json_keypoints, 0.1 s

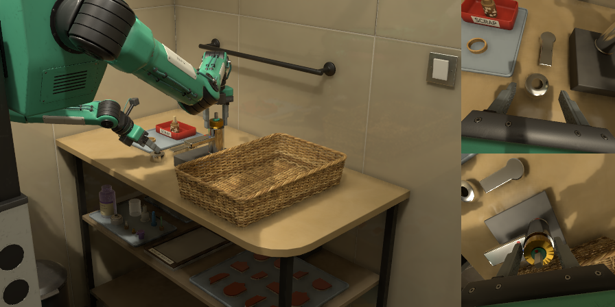R 690 64 147, 0 0 -100, 95 -30 0, 57. L 534 232 60, 71 -4 -71, -5 -100 1, 76. Base. Camera -595 -1286 771, 66 66 -37, 71 -71 0
{"right": {"points": [689.9, 63.9, 266.5, 653.1, 75.2, 146.6, 726.1, 52.0, 146.5]}, "left": {"points": [449.2, 236.8, 144.5, 531.7, 183.8, 60.4, 536.4, 279.4, 59.3]}, "base": [0.0, 0.0, 0.000]}

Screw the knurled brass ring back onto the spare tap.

{"right": {"points": [690.0, 63.8, 266.8, 653.0, 74.3, 146.9, 726.4, 52.3, 146.8]}, "left": {"points": [448.9, 236.5, 144.8, 531.5, 183.6, 60.6, 536.2, 279.2, 59.6]}}
